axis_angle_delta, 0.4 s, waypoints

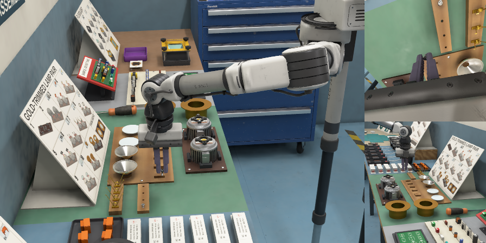R 704 128 73, 0 -1 -100, 100 -10 0, 8. Base. Camera 766 1242 741, -10 -90 -43, -99 12 -2

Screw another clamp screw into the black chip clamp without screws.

position: -4.5 -4.1 1.7; rotation: 0.01 0.01 1.00 54.2; gripper: 0.0
base: -0.1 0.0 0.0
